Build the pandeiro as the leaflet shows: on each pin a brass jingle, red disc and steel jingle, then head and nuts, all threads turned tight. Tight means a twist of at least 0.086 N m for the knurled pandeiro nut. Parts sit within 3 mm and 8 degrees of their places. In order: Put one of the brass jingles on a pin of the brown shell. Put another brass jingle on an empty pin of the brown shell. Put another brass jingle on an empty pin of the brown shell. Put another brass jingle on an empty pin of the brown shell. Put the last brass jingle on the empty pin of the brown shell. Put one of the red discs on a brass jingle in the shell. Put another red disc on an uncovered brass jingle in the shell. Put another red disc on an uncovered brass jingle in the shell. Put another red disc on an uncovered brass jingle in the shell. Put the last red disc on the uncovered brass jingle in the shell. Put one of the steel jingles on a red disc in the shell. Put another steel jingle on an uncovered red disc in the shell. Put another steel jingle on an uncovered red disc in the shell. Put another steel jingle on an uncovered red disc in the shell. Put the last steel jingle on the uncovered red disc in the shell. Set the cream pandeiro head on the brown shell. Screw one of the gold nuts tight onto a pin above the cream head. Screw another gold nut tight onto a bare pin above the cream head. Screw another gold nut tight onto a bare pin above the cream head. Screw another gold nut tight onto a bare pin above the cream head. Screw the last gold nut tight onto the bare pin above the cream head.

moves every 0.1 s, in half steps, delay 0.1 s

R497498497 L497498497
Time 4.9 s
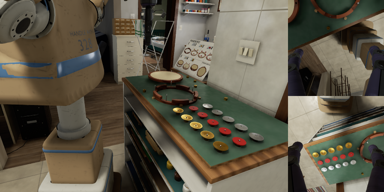C523 R501513399500600500498500600126t500426646i500574647e479441346 L502524479500600500502500400126t500575646i500426647e456444509

hold
hold
L498496499
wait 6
B500501503
B501503509
B502505519
B503508528
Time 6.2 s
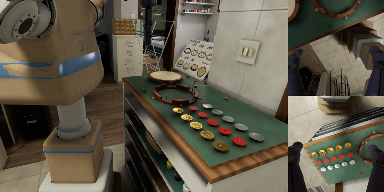C523 R501513400500600500497500600126t500426646i500574647e479441347 L501523481500600500503500400126t500575646i500426647e455444510

B504511538
B505515547
B505517555
B505519563
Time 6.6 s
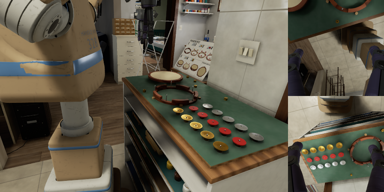C523 R501513414500600500485500599126t500426646i500574647e485441357 L492524493500600500515500401126t500575646i500426647e444444517

B506520569
B507522576
B507524580
B507526584
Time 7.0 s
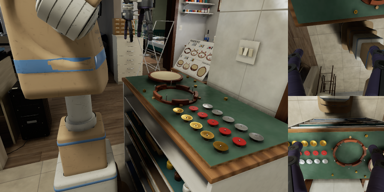C523 R496513439500600500463500593126t500426646i500574647e494441382 L469523514500600500537500407126t500575646i500426647e415444527

B507526586
B507526586
B508526588
B508526586
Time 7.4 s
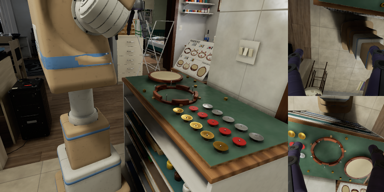C523 R487513462500600500444500583126t500426646i500574647e497441402 L444524530500600500556500417126t500575646i500426647e393444530

B507525585
B506524580
B506522573
B507522571
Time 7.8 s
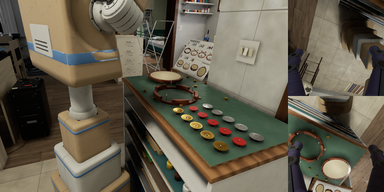C523 R471513483500600500426500567126t500426646i500574647e495441428 L414524539500600500574500433126t500575646i500426647e364444528

B506519562
B505517556
B504514546
B504511539
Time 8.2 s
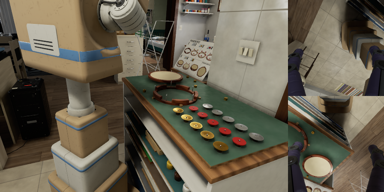C523 R457513497500600500416500554126t500426646i500574647e490441448 L390524542500600500584500446126t500575646i500426647e342444521

B503508529
B502506519
B501503509
hold
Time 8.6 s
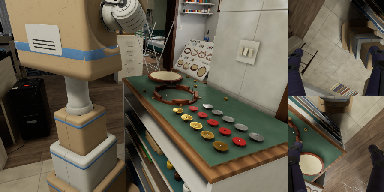C523 R450513502500600500412500547126t500426646i500574647e486440457 L380523542500600500588500453126t500575646i500426647e332444517

hold
hold
R499490496e495502512 L499490498e505482490
R499474498e498496521 L499474498e512452476
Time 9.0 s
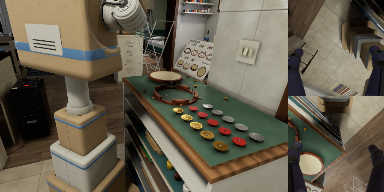C523 R450513502500600500412500547126t500426646i500574647e485441457 L380523542500600500588500453126t500575646i500426647e332444517

R501458498e500484523 L501456496e516430470
R503450495e498470515 L501448496e517428472
R503450495e493460506 L501448496e517430474
R501460496e495462506 L501458496e516438483
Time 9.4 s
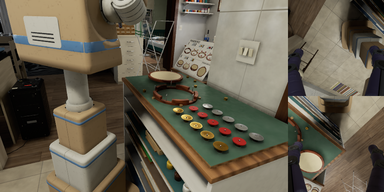C523 R450504502500600500412500547126t500426646i500574647e486435460 L380514542500600500588500453126t500575646i500426647e335428509

R499476496e497474505 L501474496e514458490
Le509480495
hold
hold
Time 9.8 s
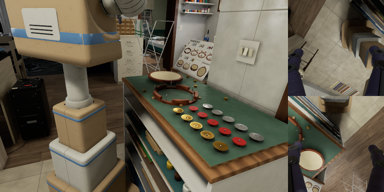C523 R450501502500600500412500547126t500426646i500574647e486432461 L380511542500600500588500453126t500575646i500426647e337422508

hold
R503498495t500501500i500499500
R508508491t500512500i500488500
R517522487500498500500e527500500
R531546476500494500500t500510499i500490499e549500496
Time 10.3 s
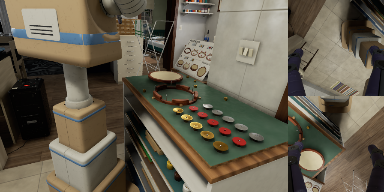C523 R450502501500600500412500547117t500433647i500566647e489432461 L380511542500600500588500453126t500575646i500426647e337422508

R542570467500492500500t500507499i500490499e563504496
R553590459500490500500t500506500i500489500e574522505
R558596458501488502500t500506500i500488500e577538513
R560602455501488502500t500506500i500488498
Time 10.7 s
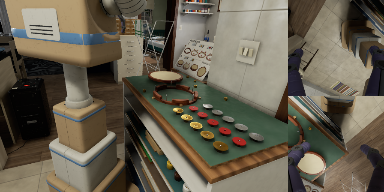C523 R458515496501600500409501542096t500442646i500555646e499433461 L380511542500600500588500453126t500575646i500426647e337422508

R558602456500488500500t500507500i500488494
R560604455500488500500t500508500i500487488
R560602455500488500500t500508499i500488486
R560602455500488500500t500508496i500496493
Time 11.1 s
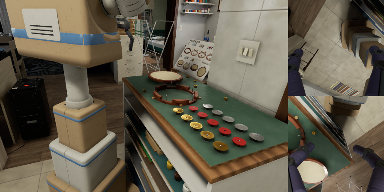C523 R470537488500600500406500534071t500451646i500538640e514444464 L380511542500600500588500453126t500575646i500426647e336423507

R562602455500488500500t500508492i500497495
R563598452500488500500t500509490
R568594447501488498500t500510490i500500499
R572582439501488498500t500510497i500492497
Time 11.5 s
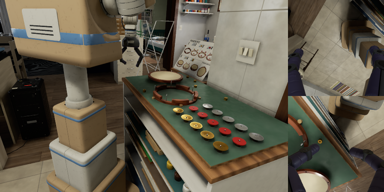C523 R482558479499600499404499526053t500462638i500531631e525459465 L380511542500600500588500453126t500575646i500426647e336423507

R579572429500488500500t500497502i500499500
R583554421500490500500t500498498i500501500
R586540416502490499500t500502496i500499500e587550406
R587528412502490499500t500501497i500502500e590558375
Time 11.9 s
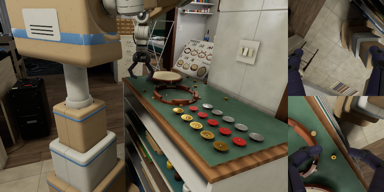C523 R498573466499600500402500518047t500466635i500529630e540472456 L380511542500600500588500453126t500575646i500426647e336423507

R589520407500490500500t500501497e584552348
R588516409499490498500t500500498e561534338
R587514407499490498500e539530322
R586512410499490498500e516526316
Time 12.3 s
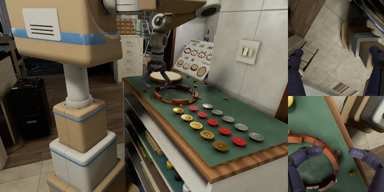C523 R516579448499600500401499511046t500468630i500530630e556482426 L381511541500600500588500453126t500575646i500426647e336423508

R587516407499490498500e493522314
R579518416499492498500
R569520430499494498500
R545524453499494498500
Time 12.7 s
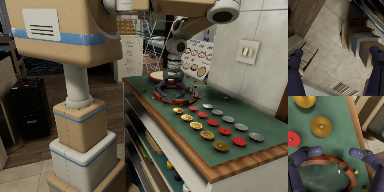C523 R533582430499600500400499505046t500468630i500531630e556486389 L381511541500600500588500453126t500575646i500426647e336423508

R521524479
R505514494
hold
R498498499
